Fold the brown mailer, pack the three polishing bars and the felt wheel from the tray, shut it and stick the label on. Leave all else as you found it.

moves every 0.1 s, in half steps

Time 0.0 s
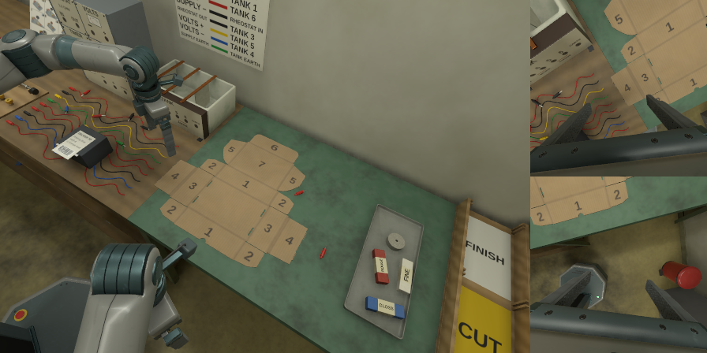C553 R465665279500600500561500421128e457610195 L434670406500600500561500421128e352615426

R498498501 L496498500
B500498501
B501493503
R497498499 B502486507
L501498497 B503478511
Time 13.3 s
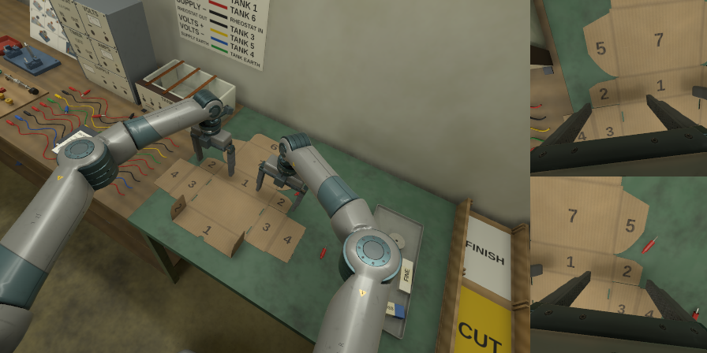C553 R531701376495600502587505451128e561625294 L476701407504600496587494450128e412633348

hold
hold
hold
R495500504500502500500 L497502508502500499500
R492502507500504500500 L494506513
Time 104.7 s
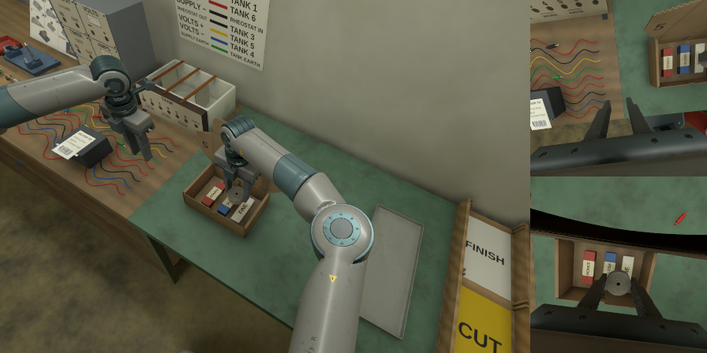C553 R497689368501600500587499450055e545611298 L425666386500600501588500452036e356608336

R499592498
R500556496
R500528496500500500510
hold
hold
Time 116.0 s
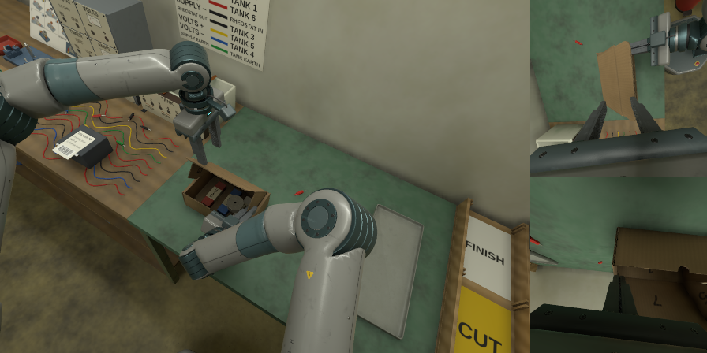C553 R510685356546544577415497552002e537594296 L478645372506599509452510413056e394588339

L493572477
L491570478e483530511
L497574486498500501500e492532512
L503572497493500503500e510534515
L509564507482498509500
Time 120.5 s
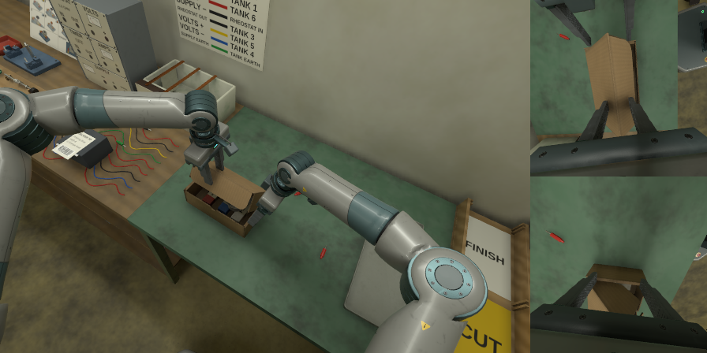C553 R516689356478597513447500415100e579607279 L480669373505599510451512414047e394598343

R498528501 L500502500
hold
hold
L497516497513502490500
L493528494529504482500
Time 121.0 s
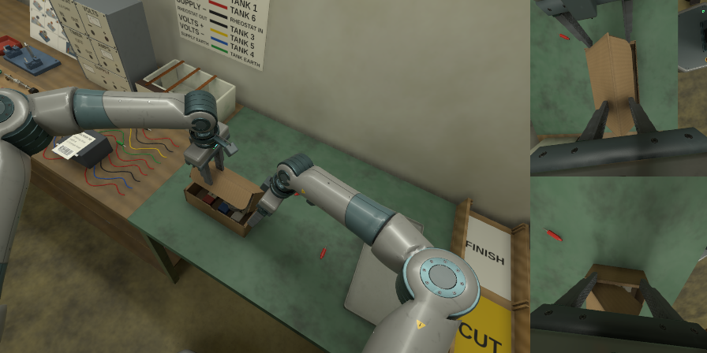C553 R516690357477596514448500415099e579609279 L480669373506599512451513414047e393599343

L490540491542504475500
L488544492545504473500
L489546489547502471500
L490546487547502471496
L490548487547500471500
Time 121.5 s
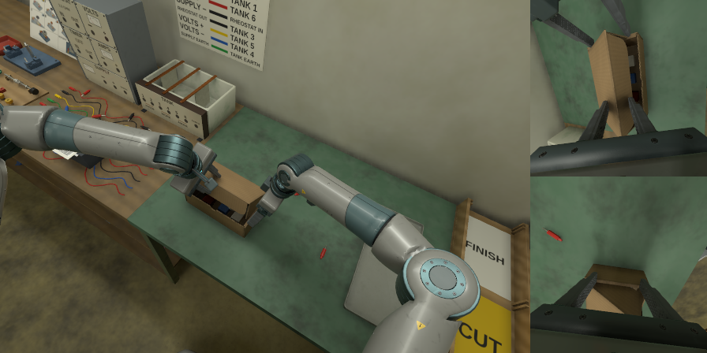C553 R516690357477596514448500415099e579609279 L478677371523589540454546424045e378604342

L492548484540500476500e463554504
L491538482515500490500e482528503
L487526479487500505509e502494499
L487514477466500518500
L487508477458500525511
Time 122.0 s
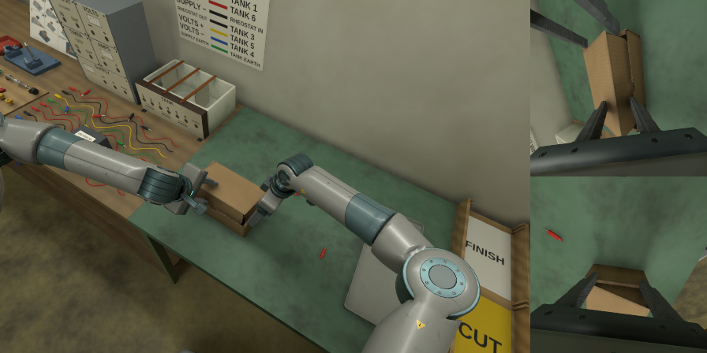C553 R516690357477596514448500415099e579609279 L475684367528584547457555428054e374608343

L489512477455500527500
L489520477456500526505
L489528478458500523500
L493532483463500521500
L496530489
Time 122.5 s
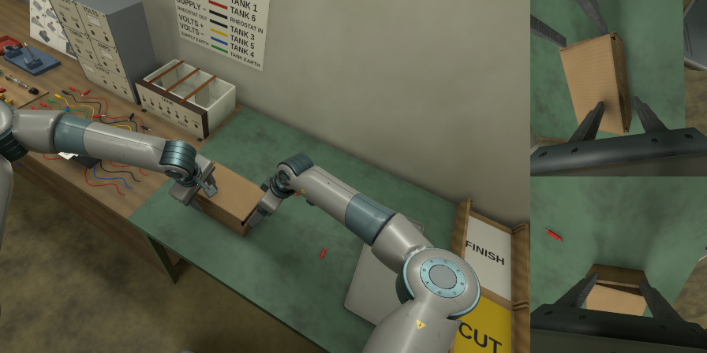C553 R516690357477596514448500415099e579609279 L473688364513597520450524417068e382605344

L497526493486500508500
L499522496
L499520496
hold
hold
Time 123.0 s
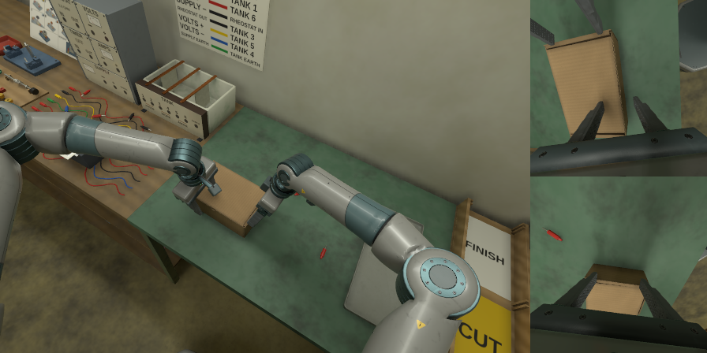C553 R516690357477596514448500415099e579609279 L473692363510598515449518416068e384608345

L499506498
hold
hold
R504470490 L496460500e500476494
R509430479499494498460 L484418502500500500496
R519402460500474494460 L450400509506498498500
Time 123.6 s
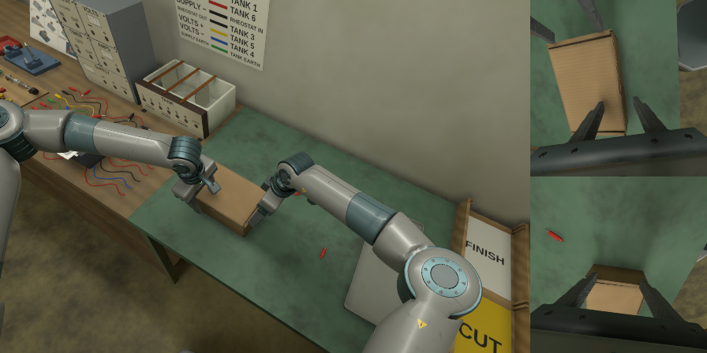C553 R516688356478597513448500414089e580607278 L472689364509599515449517416068e383605344

R528396441502452488460 L409414514513498495500
R535420430502432484476 L375444521516498492500e367492458
R538446427501420480500 L361466529516498492500
R540462428500412478500 L355476531516498492500
R542468427500410478500e516482476 L355478531516498492500
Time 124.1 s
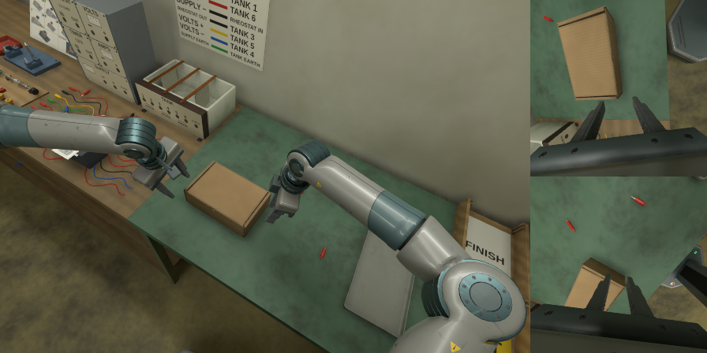C553 R523672344484598506490505401036e585600271 L450676368514596524451528417064e358603335

R543468425500410478500e518482474 L355478531518498491500
R543468423500410478500e519480471 L355478529518498491500
R545468422500410478500e520482469 L354478528518498491500
R542472427499414481500e522486468 L355478529518498491500
R531480449499438486500 L355478529518498491500
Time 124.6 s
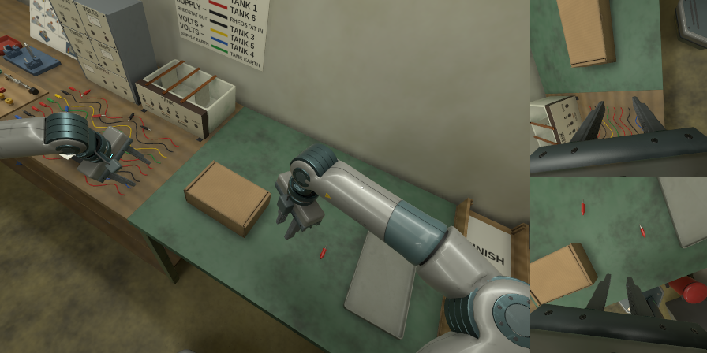C553 R531666329496600501550502413036e589596264 L421672375521591536455541421064e329612318

R519488471 L357480529516498492500
L357478531518498491500
R502498495499496498500 L355478531519498493500
L354478532519496493500
L355478529519496493500
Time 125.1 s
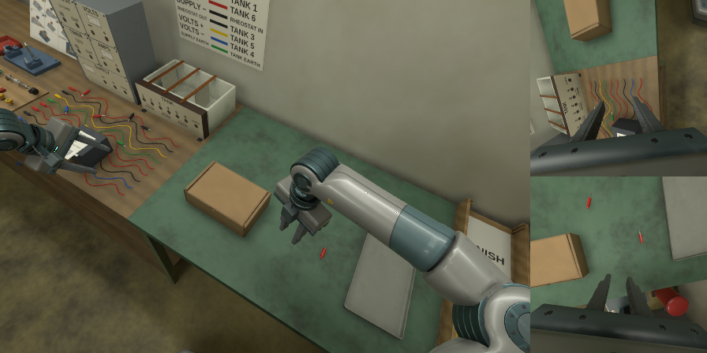C553 R533665326500600500563500422036e590595263 L392668382526585546459553426064e310625297

L355478529518498491500
L355478529518498491500
L353478530518498491500e469550422
L355480529518498491500e475548432
L360492532518498491500e482546443
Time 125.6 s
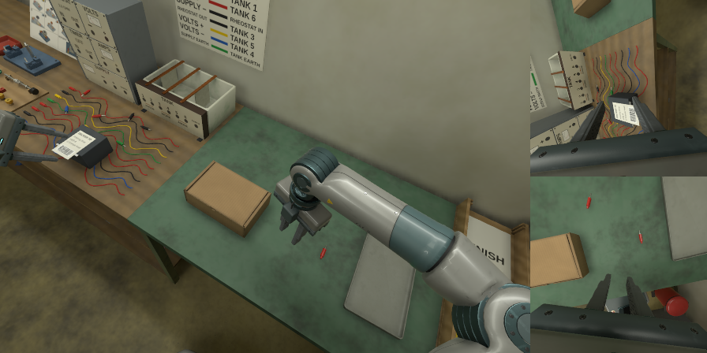C553 R533665326500600500563500422036e590595263 L363664388531577556463564433064e301636279

L374514535516496492500
L413556536513496495500
L456590535
L488582524
hold
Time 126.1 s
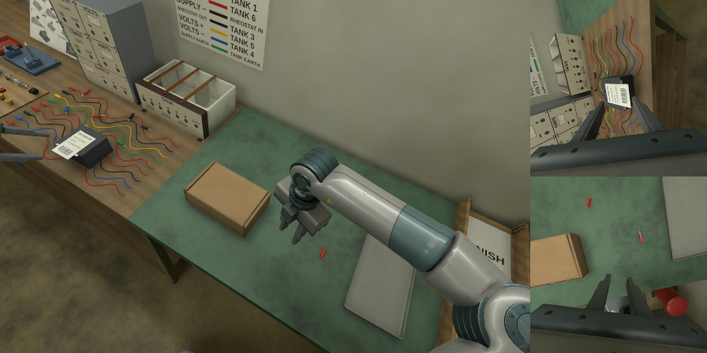C553 R533665326500600500563500422036e590595263 L346675396533571562467570437064e299640273

L501516502
hold
L500498496500500500500
hold
hold
hold
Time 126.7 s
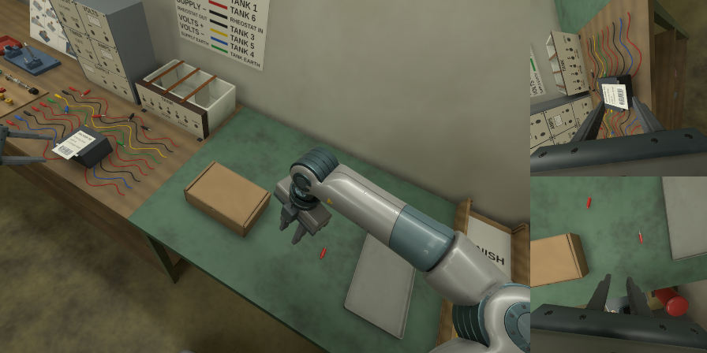C553 R533665326500600500563500422036e590595263 L346677396533571562467571437064e299640273

L502496499
R505498496 L504494499
hold
L504494499
hold
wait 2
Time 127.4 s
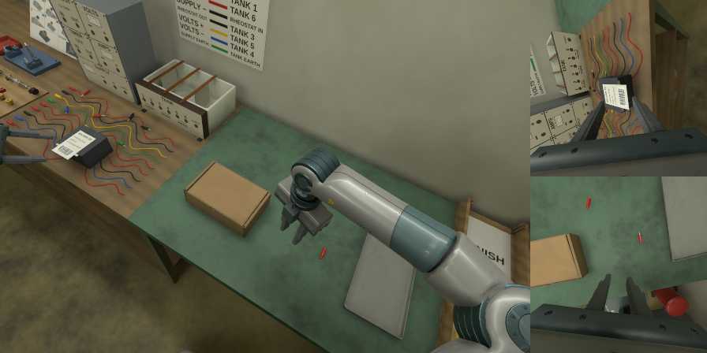C553 R534665326500600500563500422036e591595262 L347677397533571562467571437064e299640273

L506510510
L512524525
L515536537500502500500
R501500497 L516540541
L513532533
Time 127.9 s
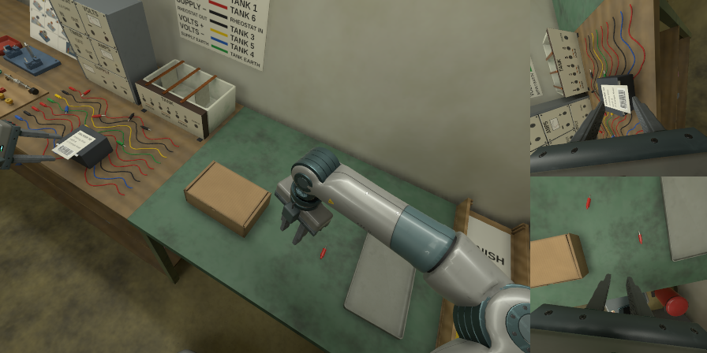C553 R534665326500600500563500422036e591595262 L349683403534571562467570437064e301637278

L511524523
L510516515
L509514512
hold
hold
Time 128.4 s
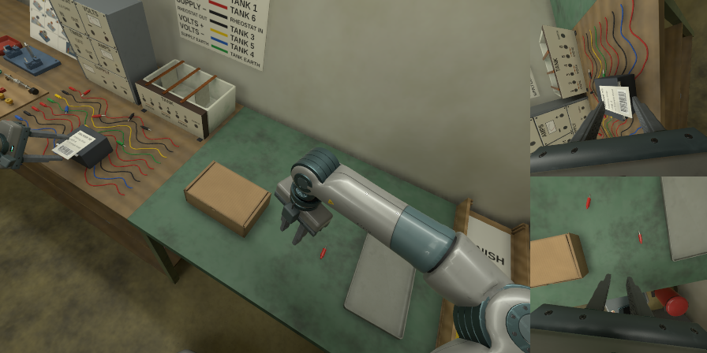C553 R534665326500600500563500422036e591595262 L350687406534571562467571437064e302635282

hold
hold
L501496497502500499460
L503496497500500500460
L501496497500500500460
L504498499500500500475
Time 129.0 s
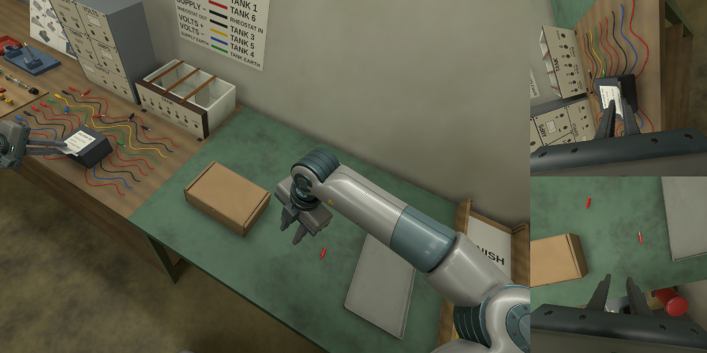C553 R534665326500600500563500422036e591595262 L350687406534571562467571438014e302635283

L501498497
hold
hold
hold
L501490497
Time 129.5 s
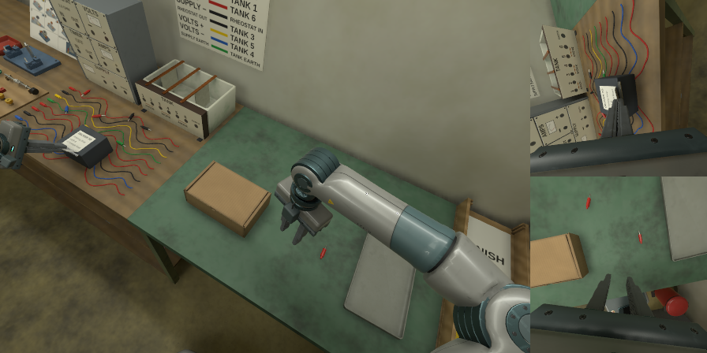C553 R534665326500600500563500422036e591595262 L350687406534571562467571438000e302635283

L501478497
L501466497
L501460497
L501450497
L501430497
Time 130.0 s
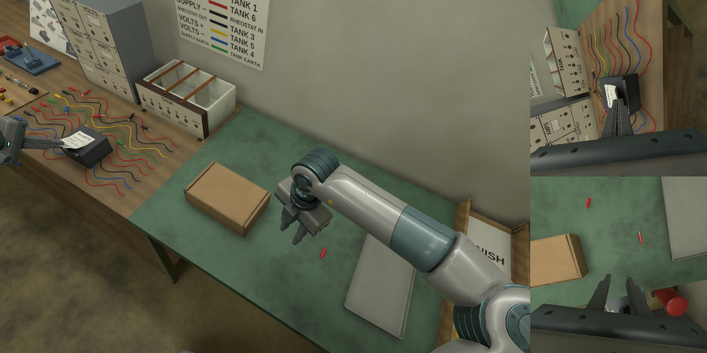C553 R534665326500600500563500422036e591595262 L350681406534571562467571438000e302635282

L501412497
L501402497
L503416497
L503444497
hold
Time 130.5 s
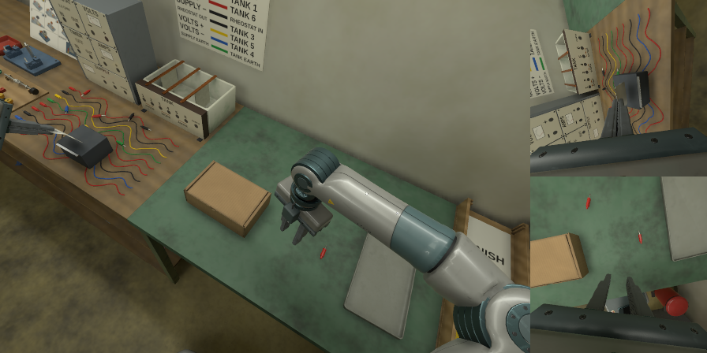C553 R534665326500600500563500422036e591595262 L350666406534571562467571438000e303633284

hold
hold
hold
R485506532507492508464 L546496486
R466514567512486515500 L588498474
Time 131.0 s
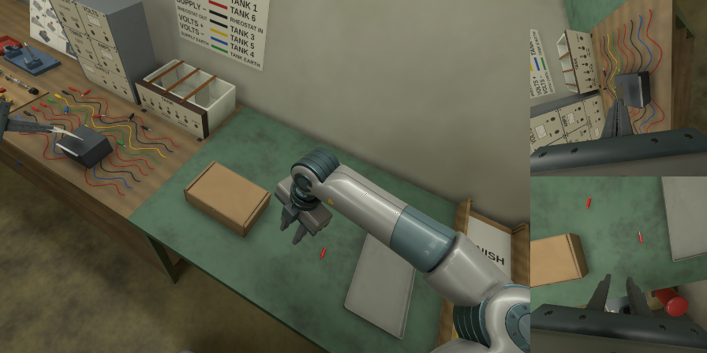C553 R533665327500600501563501423036e591595263 L351665406534571562467571437000e303633284

R452522596516480519500 L626498465501502502500
R448526609519478521500 L640498462
R446526609519476521500 L644498462
R444526608521476522500 L645498460
R445524610521476522500e464554551 L645498458499504498500
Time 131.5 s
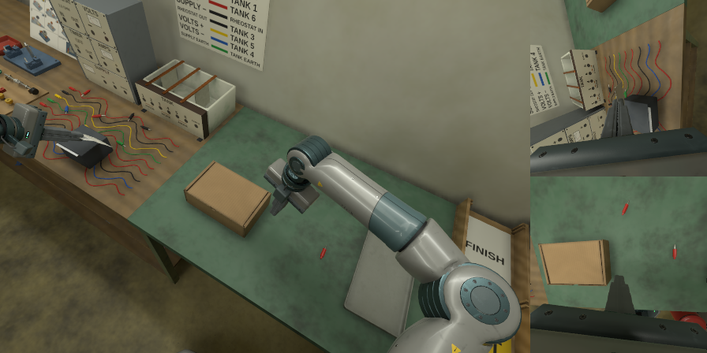C553 R523670347485598510573518434000e585605273 L378665399533571562466571438000e305630289

R445524610521476522500e459554553 L645498458e534462558
R445524612521476522500e452554553 L645498458e539456566
R448524607521478520500 L644498460e548450571
R464518577517484515500 L643500459500502500500e556448577
L643498459e565448582
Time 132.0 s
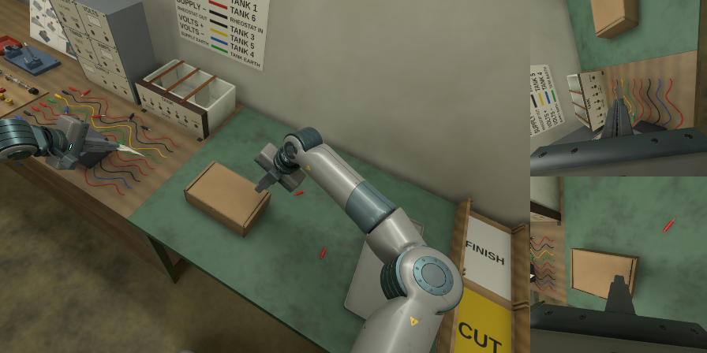C553 R512675369470594518579535449000e577615283 L406665392535571562465571438000e313622302

R493500514 L645498458500504500500e575450586
L645498458e582450588
L645500458e596450591
L644500460e604450590
L645500460500502500500e613454589
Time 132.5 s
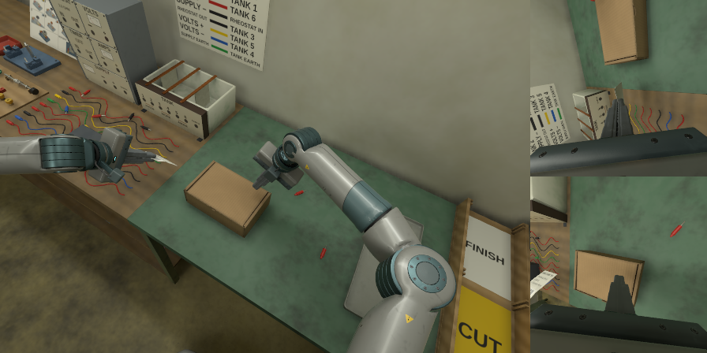C553 R511676371468593520579538451000e576616283 L435665384535571561464570439000e330612319

L645498458e622458585
L645500458502504499500e630462580
L645498458e636464573
L643500459
L643498459500502500500
